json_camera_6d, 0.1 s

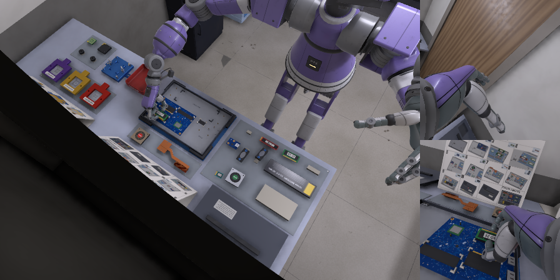R -212 -106 1249, 31 63 71, -58 72 -37, 14, tips 17 26 106, 17 67 108, 6 44 66, -10 42 58. L 318 19 553, -91 41 10, -34 -86 38, 96, tips 15 12 123, 21 -106 124, 4 -106 125, -13 -107 122. Base. Camera 1089, -3 -44 -90
{"right": {"position": [-0.212, -0.106, 1.249], "rotation": [0.749, 0.300, -0.591, -0.584, 0.720, -0.374], "gripper": 0.014, "thumb": [0.017, 0.026, 0.106], "index": [0.017, 0.067, 0.108], "middle": [0.006, 0.044, 0.066], "ring": [-0.010, 0.042, 0.058]}, "left": {"position": [0.318, 0.019, 0.553], "rotation": [-0.243, -0.314, -0.918, -0.344, -0.857, 0.384], "gripper": 0.096, "thumb": [0.015, 0.012, 0.123], "index": [0.021, -0.106, 0.124], "middle": [0.004, -0.106, 0.125], "ring": [-0.013, -0.107, 0.122]}, "base": [0.000, 0.000, 0.000]}

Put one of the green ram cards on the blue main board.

{"right": {"position": [-0.212, -0.106, 1.250], "rotation": [0.742, 0.282, -0.609, -0.581, 0.724, -0.372], "gripper": 0.000, "thumb": [0.016, 0.028, 0.105], "index": [0.018, 0.062, 0.106], "middle": [0.006, 0.044, 0.067], "ring": [-0.010, 0.042, 0.058]}, "left": {"position": [0.318, 0.018, 0.553], "rotation": [-0.243, -0.314, -0.918, -0.344, -0.857, 0.384], "gripper": 0.096, "thumb": [0.015, 0.012, 0.123], "index": [0.021, -0.106, 0.124], "middle": [0.004, -0.106, 0.125], "ring": [-0.013, -0.107, 0.122]}, "base": [0.000, 0.000, 0.000]}
